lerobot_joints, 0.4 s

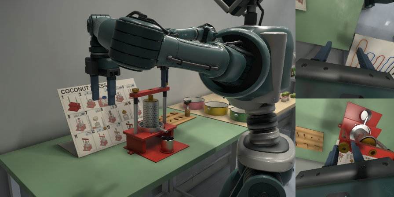R joints 110 46 -100 118 -75 88 -118, 383 -159 274, 0 0 -100, -16 99 0, 34. L joints 115 66 -101 113 -76 97 -64, 400 300 302, 0 0 -100, -94 35 0, 70. Torso joints 438. Base. Camera -38 929 485, 41 -88 -24, -91 -42 0
{"right_j1.pos": 110.3, "right_j2.pos": 45.6, "right_j3.pos": -99.8, "right_j4.pos": 118.5, "right_j5.pos": -75.4, "right_j6.pos": 87.6, "right_j7.pos": -117.9, "right_grip.pos": 31, "left_j1.pos": 115.0, "left_j2.pos": 66.0, "left_j3.pos": -101.3, "left_j4.pos": 113.1, "left_j5.pos": -76.2, "left_j6.pos": 96.6, "left_j7.pos": -63.7, "left_grip.pos": 63, "t1.pos": 437.5, "forward.pos": 0.0, "left.pos": 0.0, "turn_left.pos": 0.0}

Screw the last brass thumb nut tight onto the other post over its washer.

{"right_j1.pos": 109.4, "right_j2.pos": 45.6, "right_j3.pos": -98.7, "right_j4.pos": 118.3, "right_j5.pos": -75.6, "right_j6.pos": 88.3, "right_j7.pos": -145.0, "right_grip.pos": 28, "left_j1.pos": 115.1, "left_j2.pos": 65.9, "left_j3.pos": -101.2, "left_j4.pos": 113.1, "left_j5.pos": -76.2, "left_j6.pos": 96.7, "left_j7.pos": -63.7, "left_grip.pos": 63, "t1.pos": 436.9, "forward.pos": -0.2, "left.pos": 0.1, "turn_left.pos": 0.0}
